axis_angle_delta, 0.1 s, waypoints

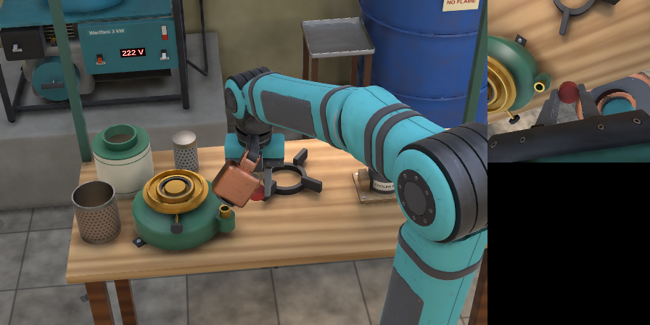R 508 2 837, 0 0 -100, -51 -86 0, 33. Camera -520 509 1799, 71 -34 -62, -45 -89 -4

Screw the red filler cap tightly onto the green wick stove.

position: 2.7 4.2 0.5; rotation: 0.02 0.00 1.00 10.3; gripper: 2.3
